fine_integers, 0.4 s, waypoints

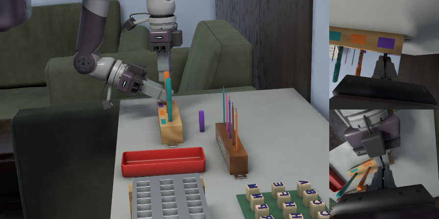R 459 25 120, 0 -1 -100, 42 91 -1, 8. L 460 24 68, 83 -35 -43, 38 92 0, 9. Base. Camera 165 -1286 466, 20 93 -31, 97 -23 -6
45868,2508,11973,-6812,-30665,85,812,46015,2431,6822,3947,19829,-2527,861,0,0,0

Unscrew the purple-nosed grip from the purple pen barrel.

45882,2462,11980,-2119,-31338,81,2312,46049,2456,6765,3872,19831,-2460,0,23,-67,3
